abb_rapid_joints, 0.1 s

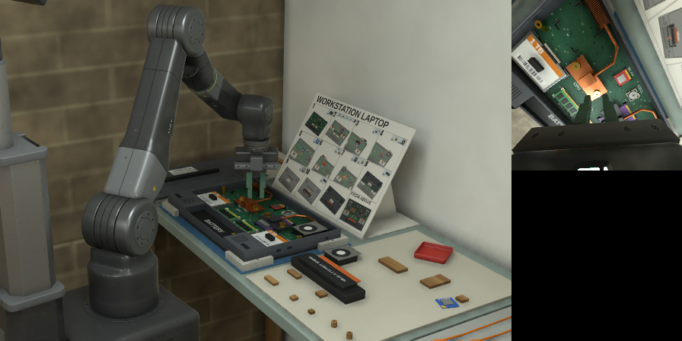R joints -27 41 82 0 56 154, 551 183 70, 0 1 -100, 81 -59 0, 20. Torso joints 480. Base. Camera -621 -1328 827, 58 74 -34, 79 -61 1
MoveAbsJ [-27.5,41.1,82.3,0.3,56.4,153.6], vmax, fine, tool0;
g_MoveTo 20.3;
Set_torso [479.8];
Set_base [0.0,0.0,0.0];

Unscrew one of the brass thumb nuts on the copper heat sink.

MoveAbsJ [-27.4,41.8,82.8,0.3,55.2,153.5], vmax, fine, tool0;
Set_base [0.1,0.1,0.0];
